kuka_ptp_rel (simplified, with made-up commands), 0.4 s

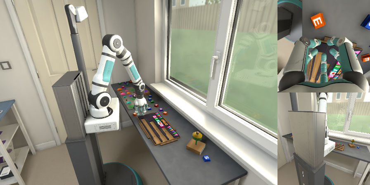R joints -38 19 137 3 24 62, 338 227 54, 0 2 -100, 90 -43 -1, 38, tips 0 -27 147, 26 -8 147, 16 22 147, -16 22 146, -26 -8 146. Torso joints 647. Base. Camera 243 -909 776, 7 90 -42, 99 -10 -6

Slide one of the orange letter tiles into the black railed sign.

PTP_REL {A1 -12.26, A2 2.48, A3 -1.73, A4 -3.02, A5 -0.20, A6 11.18}
GRIP(38.4)
